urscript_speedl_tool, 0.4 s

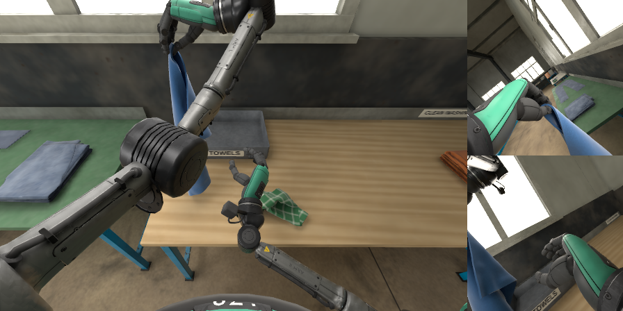R 19 379 371, -45 10 88, 78 -43 45, 39, tips 15 20 124, 21 74 125, 4 74 125, -13 75 122, -28 77 109. L -147 121 490, -64 76 11, 75 65 -13, 0, tips 14 -42 125, 21 -54 127, 4 -52 127, -13 -47 122, -28 -49 109. Base. Head 0 45. Camera 703, 0 71 71, 100 0 0

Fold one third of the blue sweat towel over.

speedl(in_tool([0.060, -0.070, 0.042, -0.23, -0.07, 0.03]), a=5) # right
rq_move(150) # right
set_thumb([0.000, 0.000, 0.000]) # right
set_index([0.000, 0.000, 0.000]) # right
set_middle([0.000, 0.000, 0.000]) # right
set_ring([0.000, 0.000, 0.000]) # right
set_little([0.000, 0.000, 0.000]) # right
speedl(in_tool([0.000, 0.000, 0.000, 0.00, 0.00, 0.00]), a=5) # left
rq_move(254) # left
set_thumb([0.000, 0.000, 0.000]) # left
set_index([0.000, 0.000, 0.000]) # left
set_middle([0.000, 0.000, 0.000]) # left
set_ring([0.000, 0.000, 0.000]) # left
set_little([0.000, 0.000, 0.000]) # left
set_base([0.000, 0.000, 0.000])
set_head([0.00, 0.00])
